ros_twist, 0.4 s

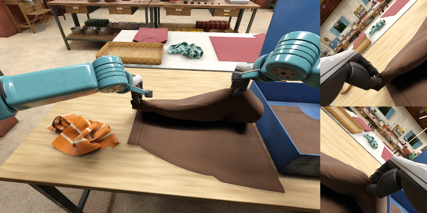R 600 -244 172, 14 -1 -99, 99 -10 14, 0, tips 17 35 124, 22 50 126, 5 47 124. L 629 81 116, 14 -2 -99, -98 12 -14, 0, tips 17 -37 125, 21 -51 126, 4 -48 126. Base. Head 0 42. Camera 190 0 478, 74 0 -67, 0 -100 0

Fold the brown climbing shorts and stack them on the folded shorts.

right_twist: {linear: {x: -0.090, y: 0.002, z: -0.044}, angular: {x: 0.00, y: 0.00, z: 0.00}}
right_gripper: {position: 0.000}
right_thumb: {thumb_x: 0.000, thumb_y: 0.000, thumb_z: 0.000}
right_index: {index_x: 0.000, index_y: 0.000, index_z: 0.000}
right_middle: {middle_x: 0.000, middle_y: 0.000, middle_z: 0.000}
left_twist: {linear: {x: -0.043, y: 0.003, z: -0.032}, angular: {x: 0.00, y: -0.08, z: 0.00}}
left_gripper: {position: 0.000}
left_thumb: {thumb_x: 0.000, thumb_y: 0.000, thumb_z: 0.000}
left_index: {index_x: 0.000, index_y: 0.000, index_z: 0.000}
left_middle: {middle_x: 0.000, middle_y: 0.000, middle_z: 0.000}
cmd_vel: {linear: {x: 0.000, y: 0.000}, angular: {z: 0.000}}
head: {pan: 0.00, tilt: 0.00}
